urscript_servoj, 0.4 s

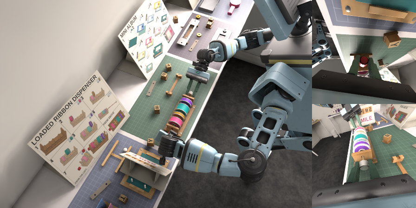R joints 83 -8 -66 72 -98 48 -42, 444 281 51, -14 89 -44, 99 15 -1, 25. L joints -42 79 64 90 -56 71 74, 399 550 55, 29 -53 -80, 96 12 26, 25. Torso joints 344. Base. Camera 103 1072 1235, 32 -45 -84, -83 -56 -1
servoj([1.4518, -0.1480, -1.1581, 1.2643, -1.7059, 0.8419, -0.7290]) # right
rq_move(197) # right
servoj([-0.7290, 1.3855, 1.1129, 1.5782, -0.9830, 1.2350, 1.2872]) # left
rq_move(198) # left
set_torso([0.344])
set_base([0.000, 0.000, 0.0000])

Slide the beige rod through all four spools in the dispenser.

servoj([1.4451, -0.1631, -1.1589, 1.2528, -1.7038, 0.8244, -0.7418]) # right
rq_move(255) # right
servoj([-0.7327, 1.4038, 1.0869, 1.5532, -0.9635, 1.2161, 1.2617]) # left
rq_move(255) # left
set_base([0.000, 0.000, 0.0005])
